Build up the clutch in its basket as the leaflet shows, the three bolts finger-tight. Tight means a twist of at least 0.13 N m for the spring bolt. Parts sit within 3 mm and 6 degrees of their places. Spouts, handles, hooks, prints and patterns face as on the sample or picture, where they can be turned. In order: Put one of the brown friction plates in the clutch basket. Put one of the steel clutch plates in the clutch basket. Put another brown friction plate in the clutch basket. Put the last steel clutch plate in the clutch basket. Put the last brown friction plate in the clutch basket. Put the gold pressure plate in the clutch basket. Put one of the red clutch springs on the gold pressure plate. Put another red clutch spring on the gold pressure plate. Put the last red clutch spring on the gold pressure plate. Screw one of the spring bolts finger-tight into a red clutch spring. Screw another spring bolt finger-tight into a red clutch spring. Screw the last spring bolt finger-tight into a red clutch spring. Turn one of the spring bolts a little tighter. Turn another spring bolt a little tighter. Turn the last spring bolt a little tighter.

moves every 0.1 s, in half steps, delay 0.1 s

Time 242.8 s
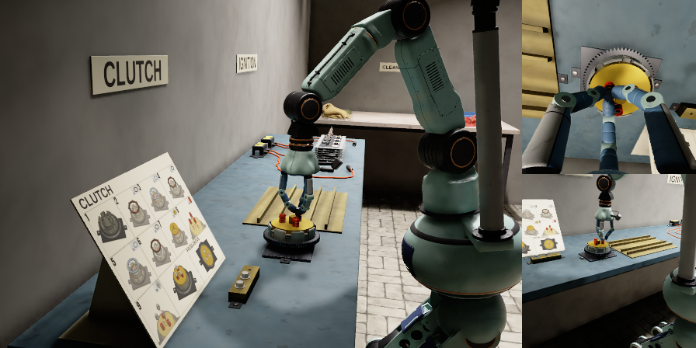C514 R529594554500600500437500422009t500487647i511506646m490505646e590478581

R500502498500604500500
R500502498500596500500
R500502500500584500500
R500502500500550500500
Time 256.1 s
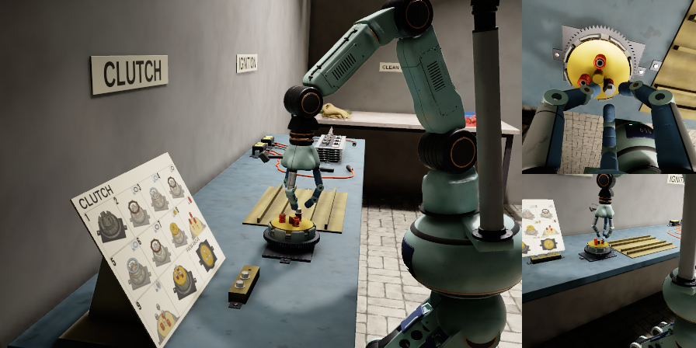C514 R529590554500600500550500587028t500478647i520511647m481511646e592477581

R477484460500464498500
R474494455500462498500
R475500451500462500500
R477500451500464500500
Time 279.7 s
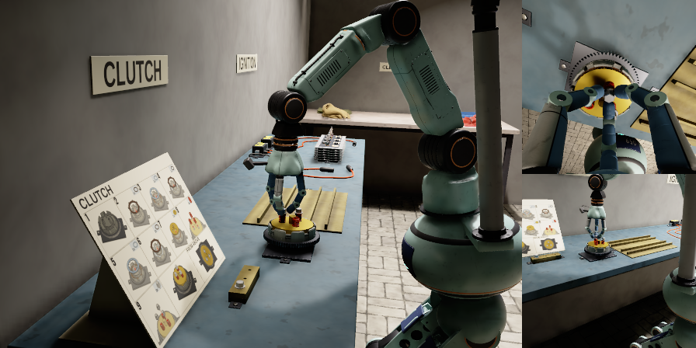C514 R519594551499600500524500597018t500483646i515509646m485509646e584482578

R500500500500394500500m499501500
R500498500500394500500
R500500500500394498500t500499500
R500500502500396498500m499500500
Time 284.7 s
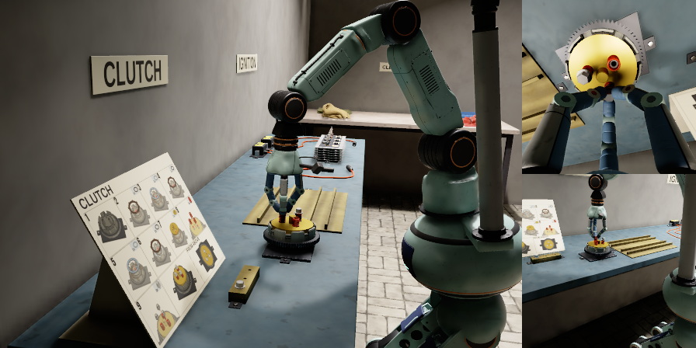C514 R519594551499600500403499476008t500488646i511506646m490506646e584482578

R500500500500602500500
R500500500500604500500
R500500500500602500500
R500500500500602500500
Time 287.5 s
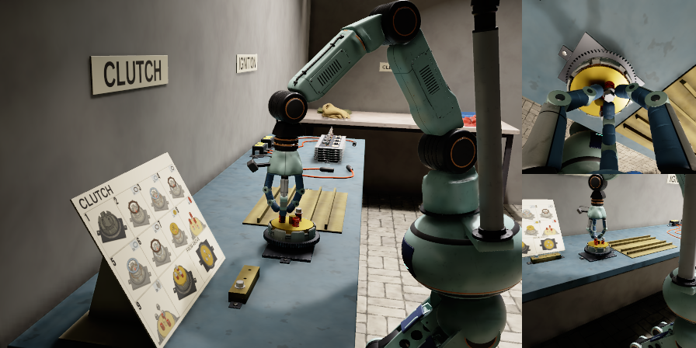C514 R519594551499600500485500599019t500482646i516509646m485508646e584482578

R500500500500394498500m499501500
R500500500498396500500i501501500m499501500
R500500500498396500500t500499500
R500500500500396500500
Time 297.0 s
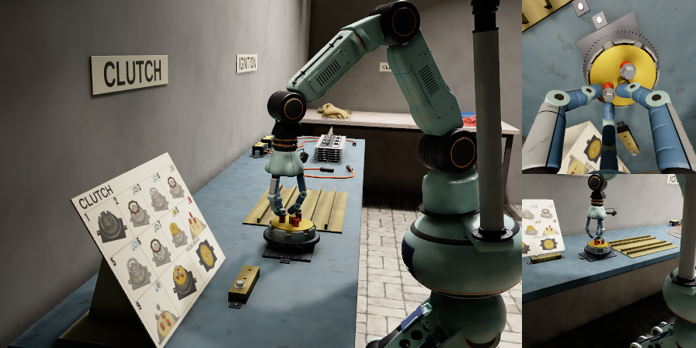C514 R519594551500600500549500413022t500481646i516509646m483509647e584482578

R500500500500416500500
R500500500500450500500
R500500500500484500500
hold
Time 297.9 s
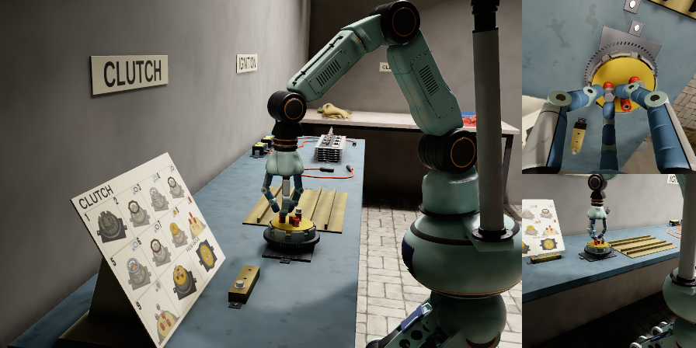C514 R519594551500600500590500456017t500484646i514508646m485508647e584482578

Rt500504500i496498500m504498500
Rt500504500i496498500m502499500
Rt500502499i497498498m504497498
Rt500507496i491494494m511494494
Rt500512493i485491490m516490489
Ri484491490m517490489
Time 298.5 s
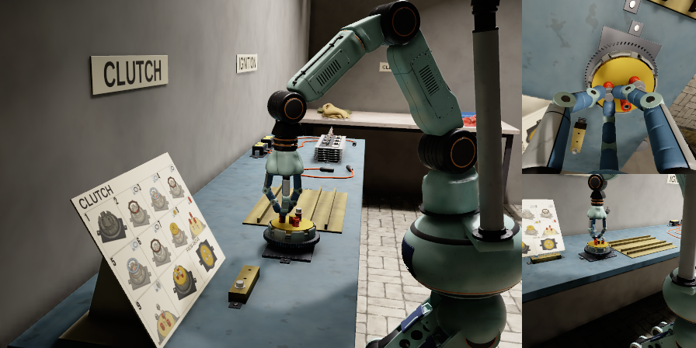C514 R519594551500600500590500455010t500487646i511506646m489507647e584482578

R500500500500504500500m515491490
R502500500500530500500
R500500500500560500500
R500500500500582500500i485492491m515492491
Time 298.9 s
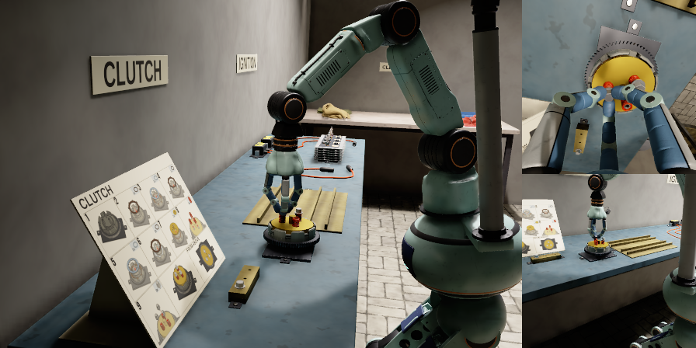C514 R519594551500600500585500447008t500487646i511506646m490506646e584482578

R500500500500596500500
R500500500500602500500
R502500500500604500500
R502500500500604500500
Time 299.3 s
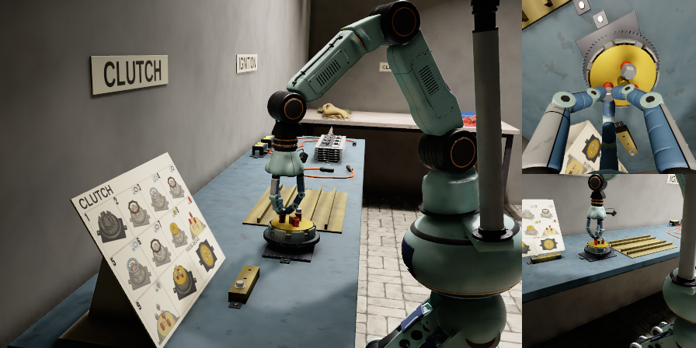C514 R519594551500600500533500406008t500487646i511506646m490506646e584482578

R502500500500602500500
R502500500500602500500
R502500500500604500500
R502500500500604500500
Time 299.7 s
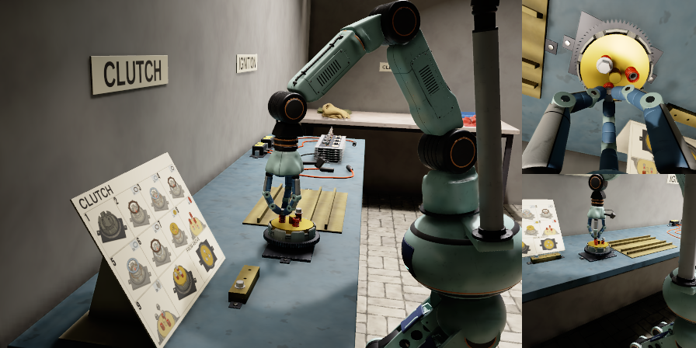C514 R519594551499600499458499409008t500488646i510506646m489506646e584482578

R500500498500604500500
R500500498500604498500
R502500500500602500500
R502500500500602500500
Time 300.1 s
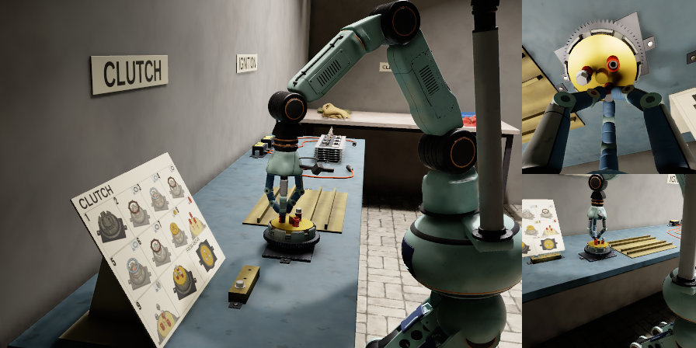C514 R519594551500600500406500466008t500488646i510506646m489506646e584482578

R502500499500602500500
R500500498500604500500
R500500498500604500500
R500500498500602500500
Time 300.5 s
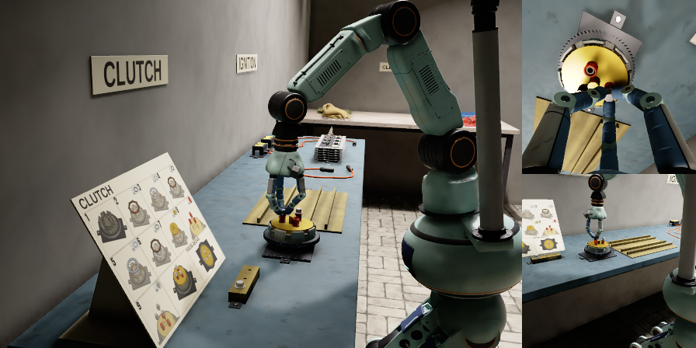C514 R519594551499600500409499541008t500488646i510506646m489506646e584482578

R500500500500602500500
R500500500500604500500
R500500498500602500500
R500500498500604500500
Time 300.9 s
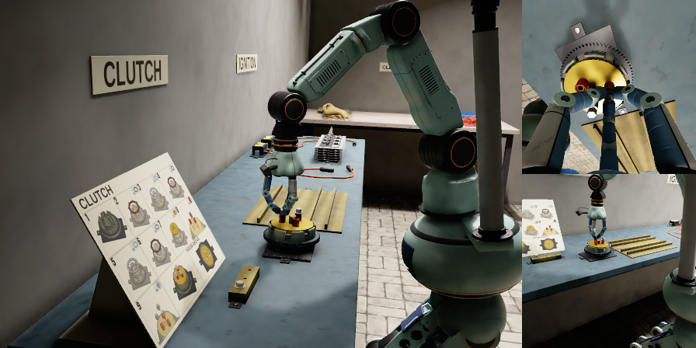C514 R519594551500600500464500593008t500488646i511506646m490506646e584482578

R500500498500602502500
R500500500500604502500
R500500500500602500500
R500502500500594500500
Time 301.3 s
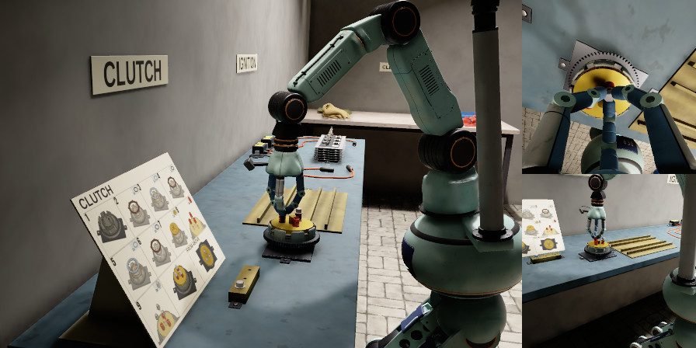C514 R519594551499600500549500587008t500488646i511506646m490506646e584482578

R500502500500580500500
R500500498500548500500
R500500498500516500500
hold
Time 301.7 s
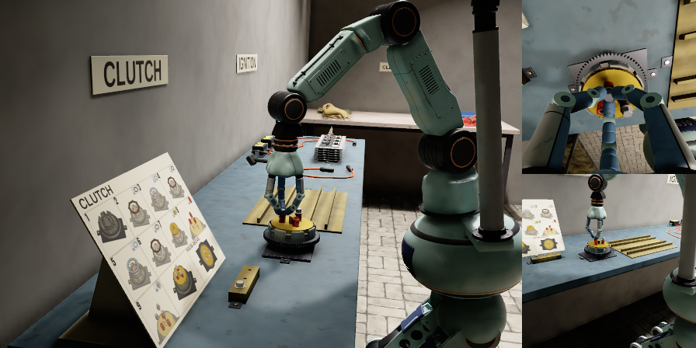C514 R519594551500600500583500556008t500488646i511506646m490506646e584482578

hold
R500500500500486500500t500506497i492496496m507495496
R500500500500468500500t500501500i499500500m501500500
R500500500500438500500t500498500i502501500m498501500
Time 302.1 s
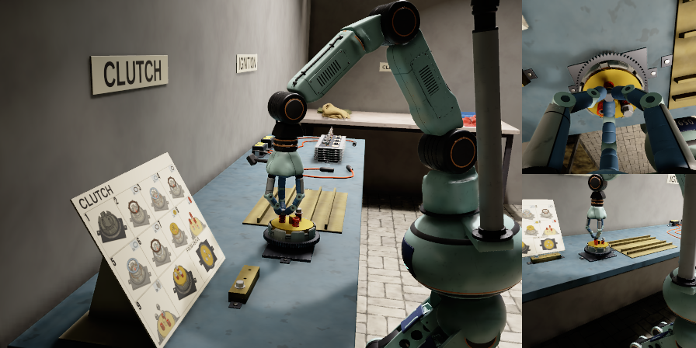C514 R519594551500600500581500558008t500488646i510506646m489506646e584482578

R500500498500410500500t500496500i504501500m497503500
R500502500500396500500t500495499i504501499m497503499
R500500500500394500500
R500500500500394500500t500498500i502501500m498501500
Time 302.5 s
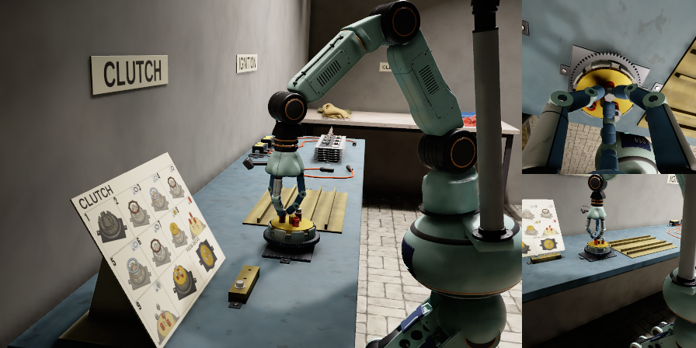C514 R519594551499600500534500594016t500484646i514508646m486508646e584482578

R500500500500394500500m498501501
R500500500500392500500t500499501i502501501
R500500500500396500500
R500500500500396498500
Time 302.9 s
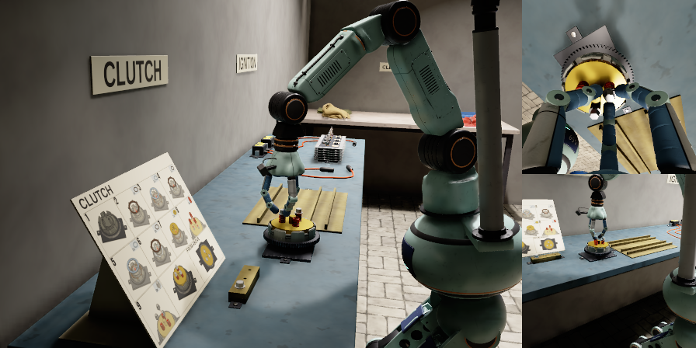C514 R519594551499600500455499589020t500481646i516509646m484509646e584482578

R500500500500396498500m499500500
R500500500498396500500
R500500500498394500500
R500500500500394500500
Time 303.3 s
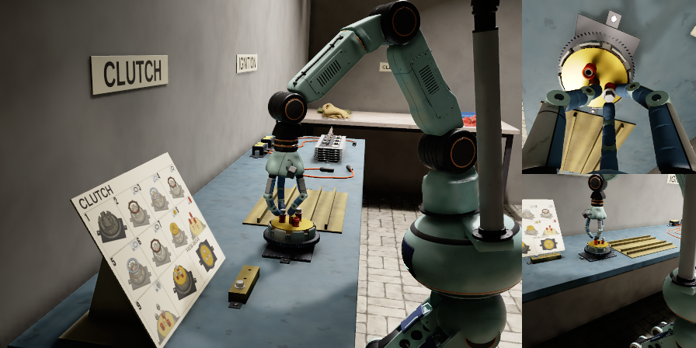C514 R519594551499600499402500521022t500481647i517509647m484509647e584482578

R500500500500394500500
R500500500500396500500
R500500500500394500500
R500500500500394500500
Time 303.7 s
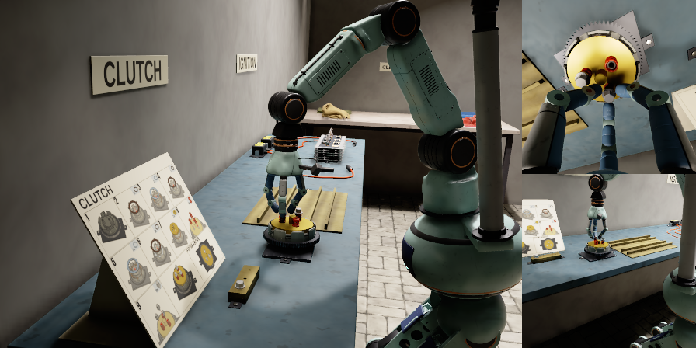C514 R519594551500600499412499453022t500481647i517509647m483509647e584482578

R500500500500394500500
R500500500500394500500
R500500500500396500500
R500500500500396500500
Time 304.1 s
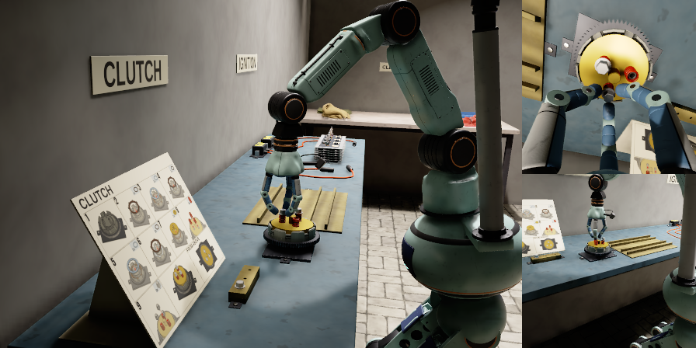C514 R519594551500600499472499404022t500481647i517509647m483509647e584482578

R500500500502394500500
R500500500502392500500
R500500500500394500500
R500500500500404500500
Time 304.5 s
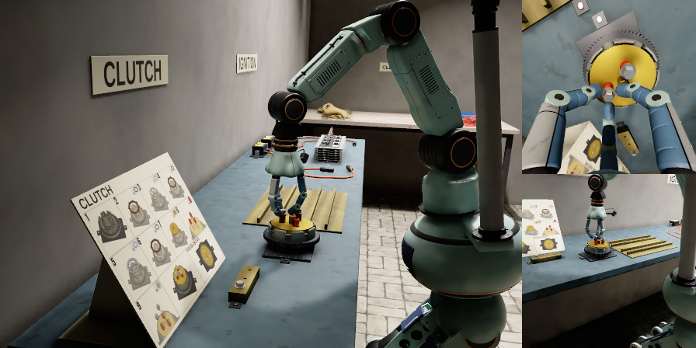C514 R519594551500600500549500413022t500481647i517509647m483509647e584482578

R500500500500418500500
R500500500500450500500
hold
hold
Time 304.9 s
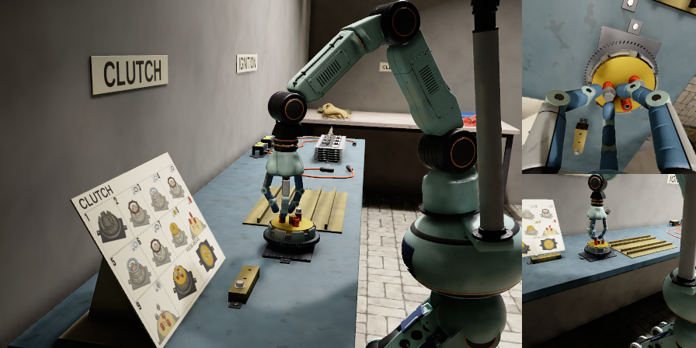C514 R519594551500600500589500455022t500481647i517509647m483509647e584482578

hold
Rt500505500i496498500m504498500
hold
Rt500505500i495497500m504498500
Rt500505500i495497500m505498500
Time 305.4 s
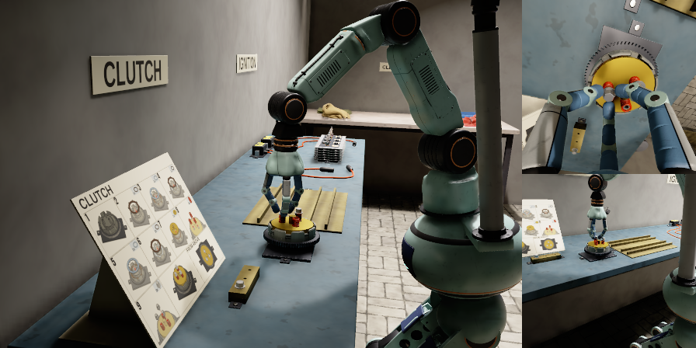C514 R519594551500600500590500456017t500484647i515508647m485508647e584482578

Rt500501500i495497500m505498500
Ri499500500m505497500
Rt500506497i493496496m506496496
Rt500514493i483491489m515491489
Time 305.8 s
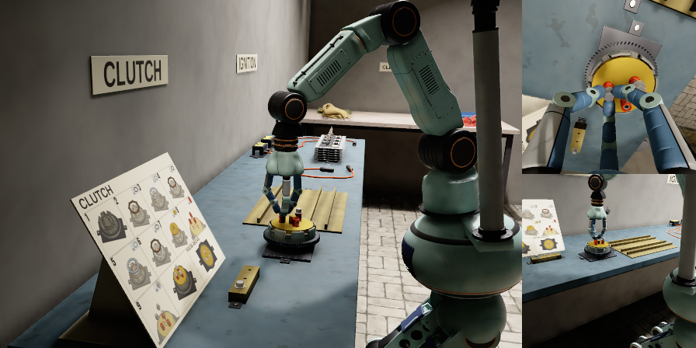C514 R519594551500600500590500455012t500485647i512507648m488507648e584482578

Rt500521488i475486481m524486481
Rt500522487i474485480m524486481
R500500500500516500500i475485481
R500500500500544500500
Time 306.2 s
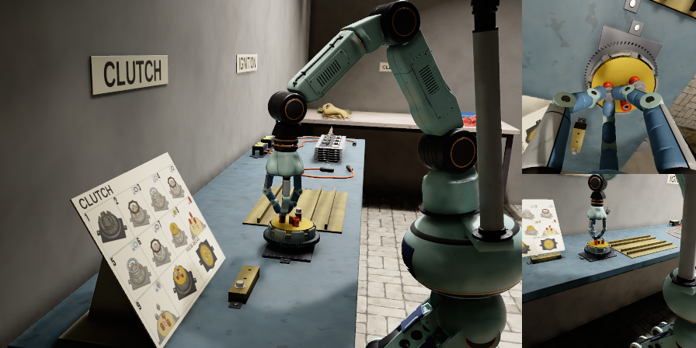C514 R519594551500600500589500454008t500488646i510506646m490506646e584482578

R500500500500572500500
R500500500500590500500
R500500500500600500500
R500500500500604500500
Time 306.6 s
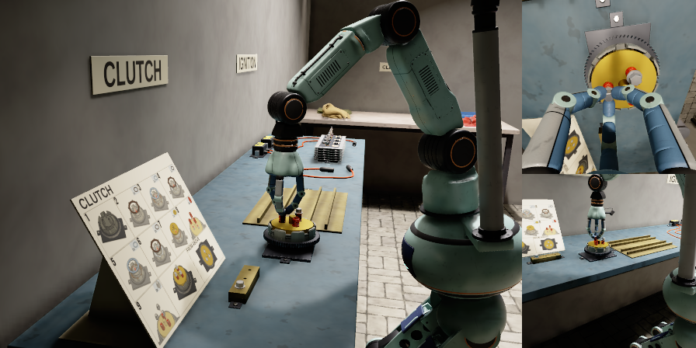C514 R519594551500600500558500419008t500488646i510506646m490506646e584482578

R500500500500604500500
R500500500500602500500
R500500500500602500500
R500500500500602500500
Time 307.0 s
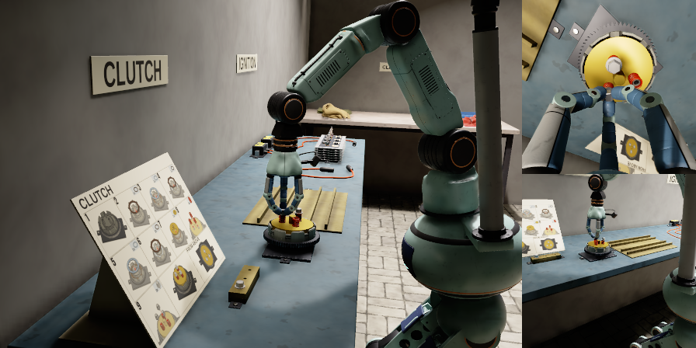C514 R519594551500600499484499401008t500488646i510506646m490506646e584482578

R500500500500602500500
R500500500500604500500
R500500500500602500500
R500500500500604500500
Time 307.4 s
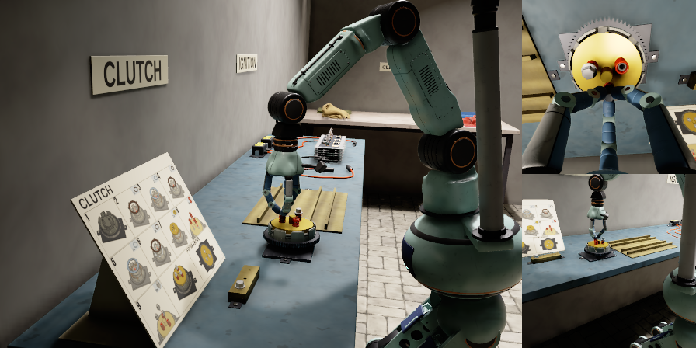C514 R519594551499600499420499441008t500488646i510506646m490506646e584482578

R500500500500598498500
R500500500500590498500
R500500500500566500500i476484482m524486482
R500500500500532500500
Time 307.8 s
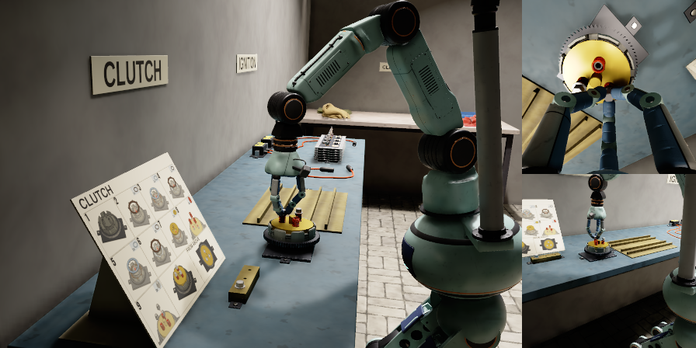C514 R519594551500600499400500510008t500488646i510506646m490506646e583482578

hold
hold
R500500498500538500500
R500500498500578500500
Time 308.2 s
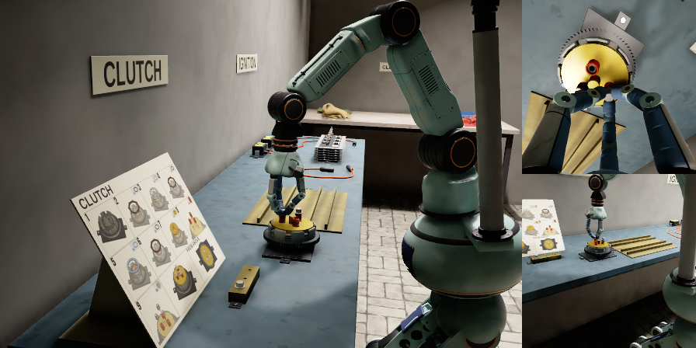C514 R519594551500600499404500527008t500488646i511506646m490506646e584482578

R500500500500592500500
R500500500500592500500
R500500498500594500500i475486481m522484482
R500500498500586500500
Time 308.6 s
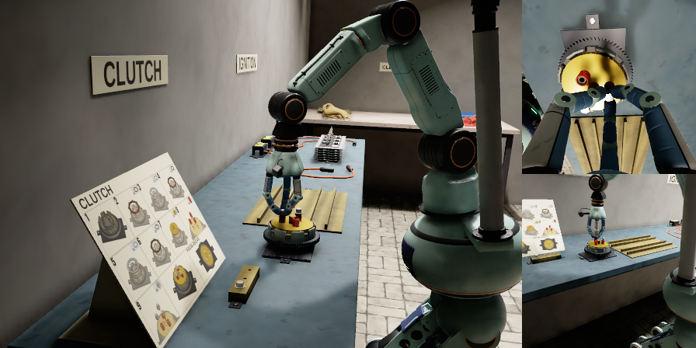C514 R519594551499600500436500576008t500488646i512505646m491507646e584482578

R500500500500554500500
hold
R498500500i473488482m521482483
hold
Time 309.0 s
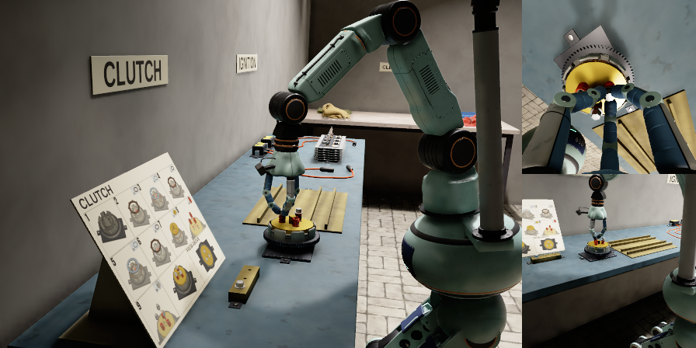C514 R519594551499600500472500596008t500488646i512504646m491507646e584482578

R498500500500506498500
R498500500500534498500
R498500500500564500500
R500500500500580500500i473489481m520481482
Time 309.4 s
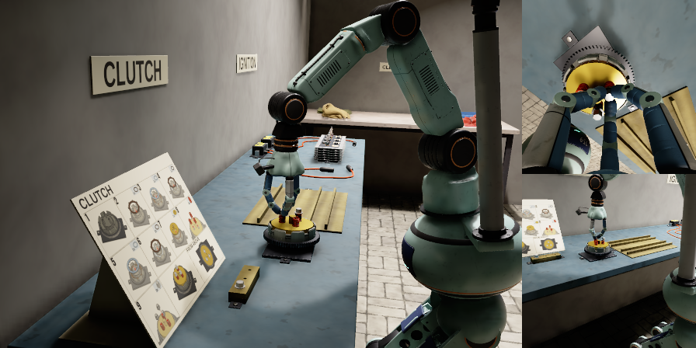C514 R519594551500600500482500598008t500488646i512504646m491507646e584482578

R500500500500578500500
R498500500500548500500
hold
hold
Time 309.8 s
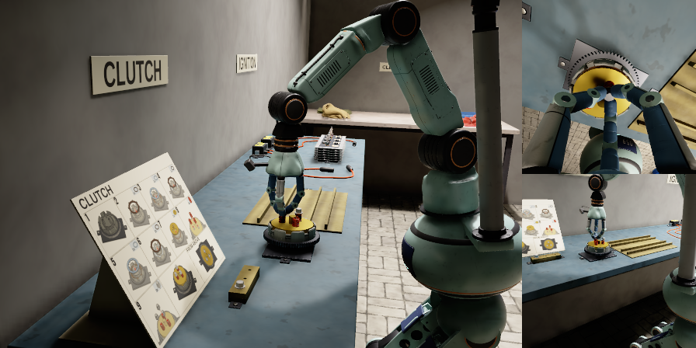C514 R519594551500600500531500595008t500488646i512504646m492507646e584482578

Rt501521487i472490481m519480482
Rt501516491i478491487m516487488
Rt500506497i492497496m505494496
Rt500499500i501500500m499501500
Rt500497500i503502500m497501500
Rt500495500i504502500m496502500
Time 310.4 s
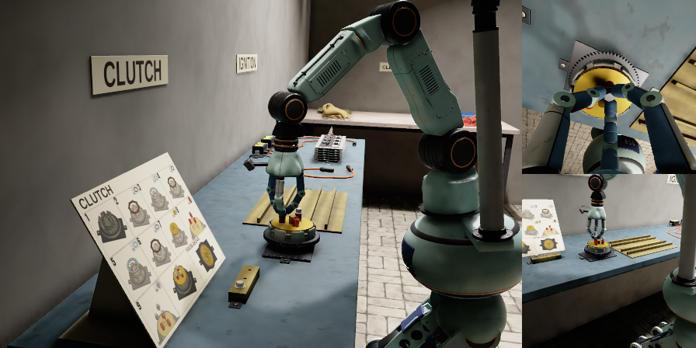C514 R519594551499600500532500595013t500485647i514505647m490509646e584482578

Rt500491500i507505500m491503500
Rt500493500i505505500m491503500
Rt500496500i503504500m494501500
hold
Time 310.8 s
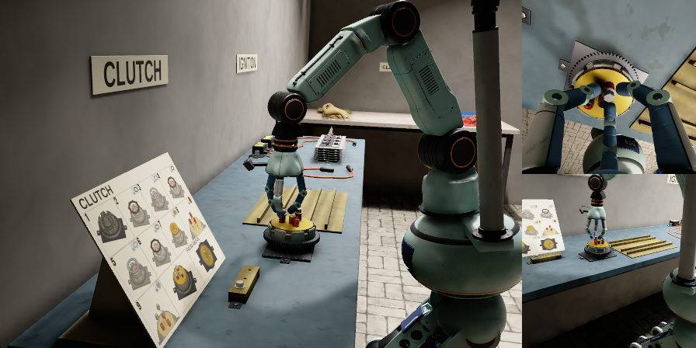C514 R519594551500600500532500595027t500478647i519509646m482511646e584482578

Ri500501500
R502498500m499500501
R502484500
R500466500m499500501
R498454500
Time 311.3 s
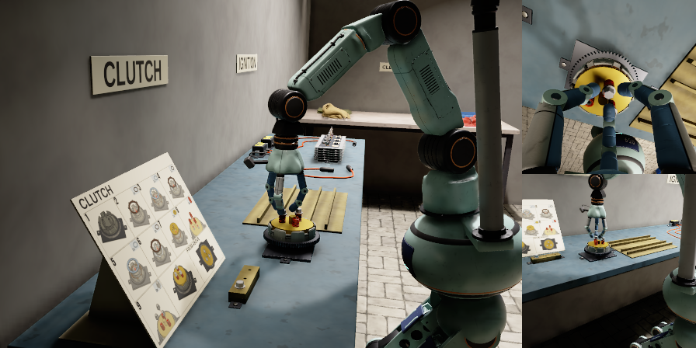C514 R519592551500600500532500595028t500478647i519511646m481511647e584482578

R500454500
R500472500
hold
hold
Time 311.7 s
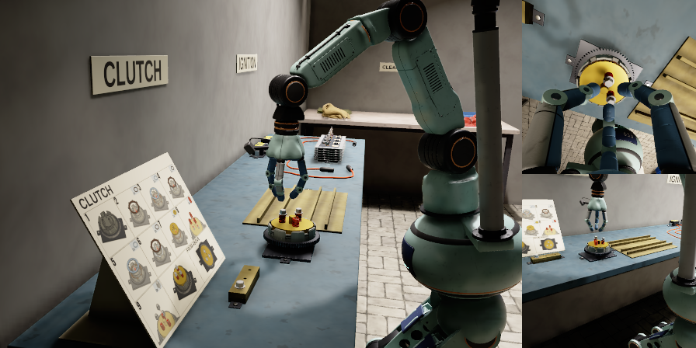C514 R519584551499600500532500595028t500478647i519511646m480511647e588479580

hold
B502502500
B508509500
R499500498 B515516500
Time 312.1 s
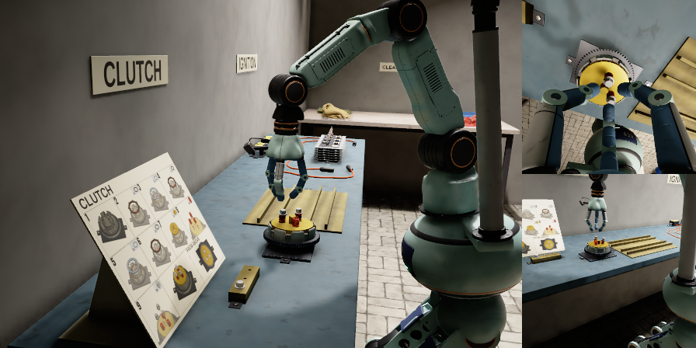C514 R519584551499600500532500595028t500478647i519511646m480511647e588479579

B518518500
B515515500
B508507500
hold
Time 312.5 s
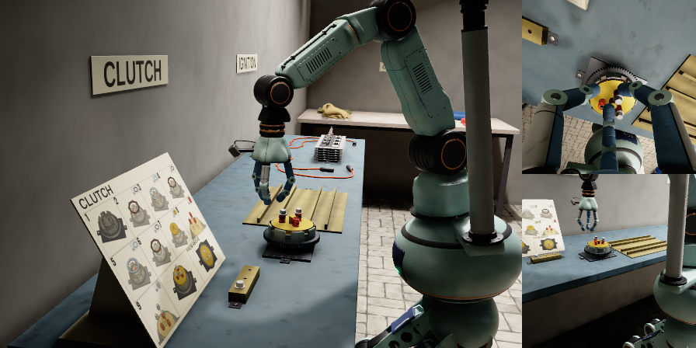C514 R510584544500600500532500595028t500478647i519511646m480511647e579479573

hold
hold
hold
hold
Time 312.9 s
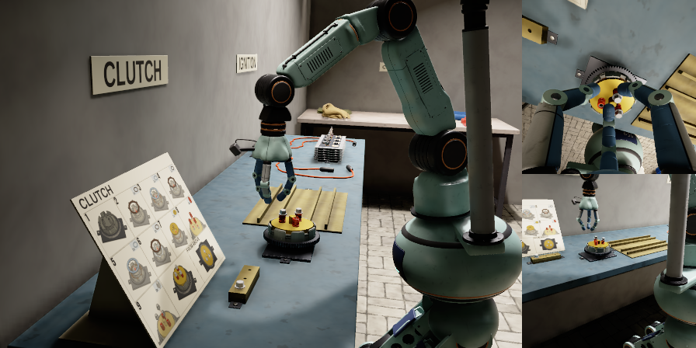C514 R511584545500600500532500595028t500478647i519511646m480511647e580479573

hold
R494500480500486500500t500499500i501501500m500501500
R489502458500472500500
R485504449500466500500
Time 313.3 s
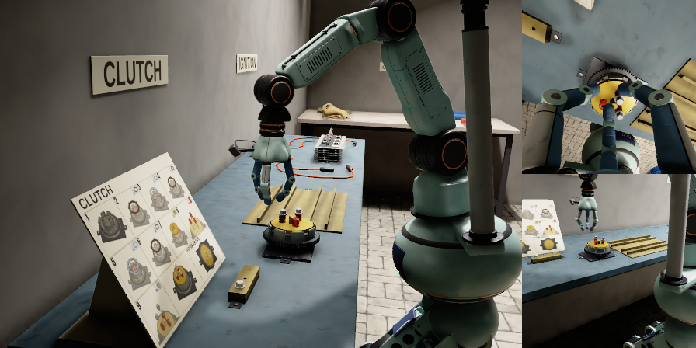C514 R509584541500600500522500598029t500477647i520511646m481511647e578481572

R485504449500466500500
R487502450500466500500
R488502448498464500500
R486504447498464500500
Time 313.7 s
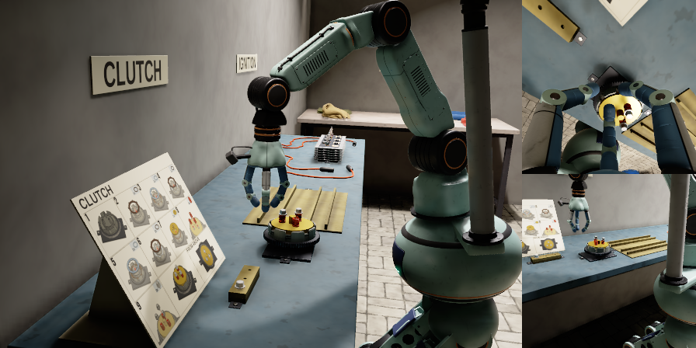C514 R507585531500600500499500600030t500477647i520511647m481512647e575483567

R485504449500464500500
R486504447500464500500
R486502447498464500500
R486502447498464500500
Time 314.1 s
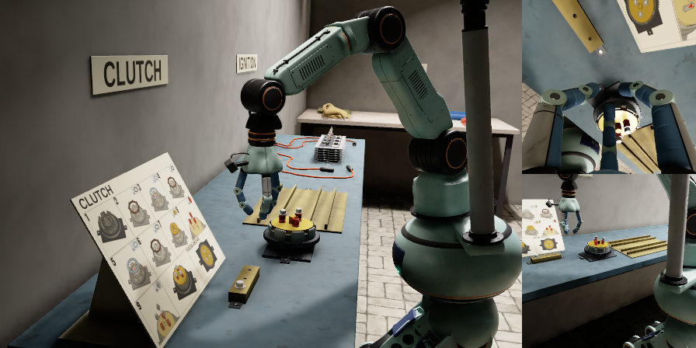C514 R504585519500600500471500596030t500477647i520511647m481512647e570487562

R485504449500466502500
R486504447500464502500
R486502447500464500500
R488504448500464500500
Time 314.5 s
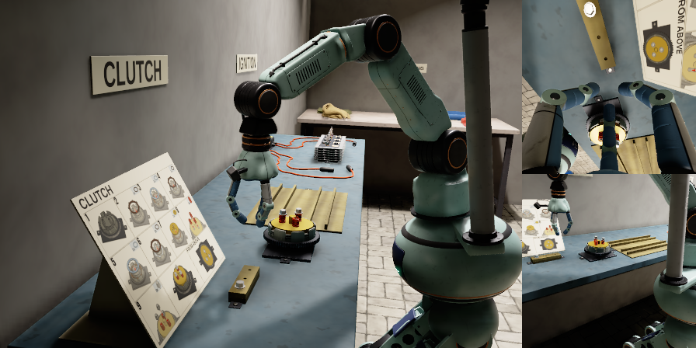C514 R500586508500600500446500584030t500477647i520511647m481512647e566492555

R487506450498466500500
R487510450498466500500
R485516451500464500500
R486524454500464500500
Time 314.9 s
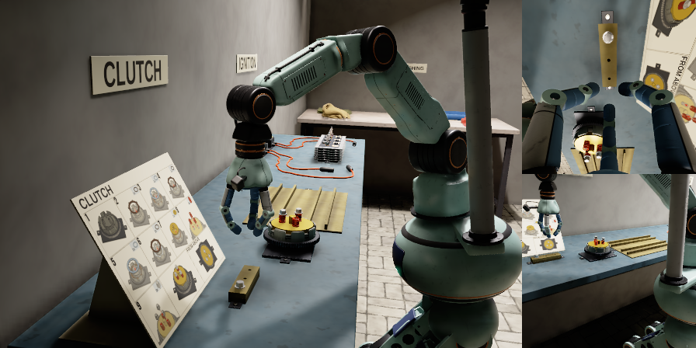C514 R497588495500600500423500564030t500477647i520511647m481512647e561501546

R490530456498464500500
R490536463498464500500
R491540467500464502500
R492540473500468502500
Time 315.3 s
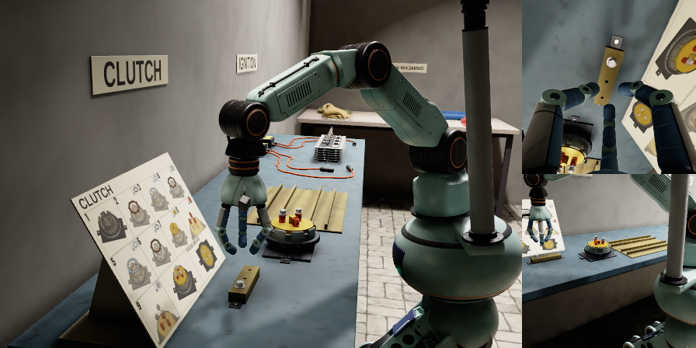C514 R495594488501600500410500544030t500477647i520511647m481512647e559508541

R493538476500470500500
R496532483500476500500
R496522489500484500500
R499510496498492500500
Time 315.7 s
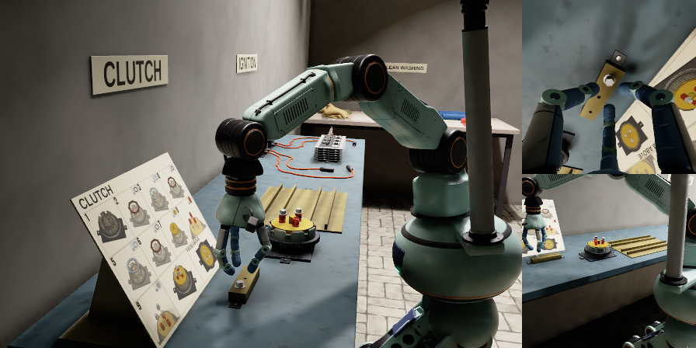C514 R494602483500600500403500525030t500477647i520511647m481512647e556514537

R500504498
hold
hold
R501516496501498502500
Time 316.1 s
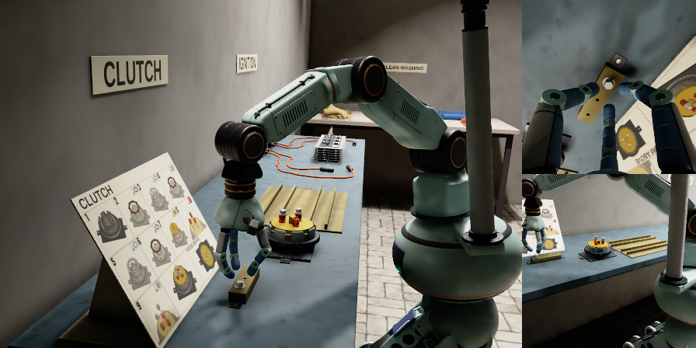C514 R494603482500600500403500523030t500477647i520511647m481512647e556515536

R501530494501496502500
R503532497
R500524498
R500512500
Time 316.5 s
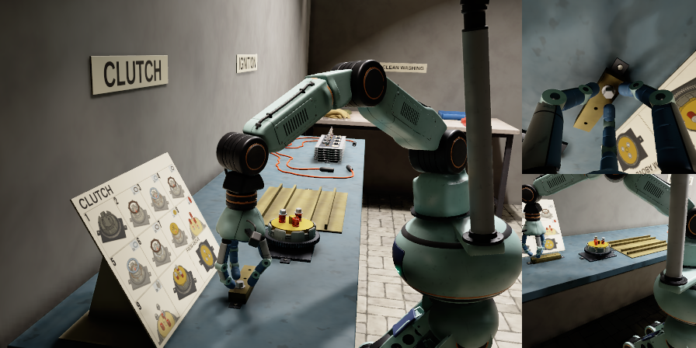C514 R494608482499600500402499521030t500477647i520511647m481512647e555517535

R500504500
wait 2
Rt500505500i496498500m505497500
hold
Rt500505500i496498500m505497500
